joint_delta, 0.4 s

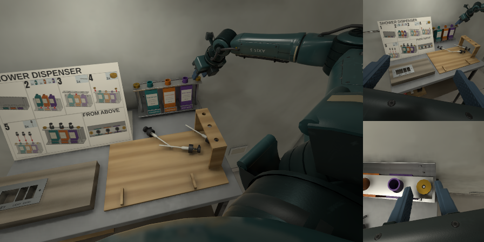R joints 109 79 -119 89 -103 47 29, 541 -528 178, 57 -12 -81, -22 -98 -1, 38. L joints -31 51 84 133 -47 82 -34, 262 330 405, 62 -72 -32, -79 -59 -18, 110. Torso joints 484. Base. Head -40 44. Camera 92 -53 536, 55 -46 -69, -64 -77 0

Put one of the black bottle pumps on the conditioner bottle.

R570531561581578693404504 L500500500500500500500500 B500500500
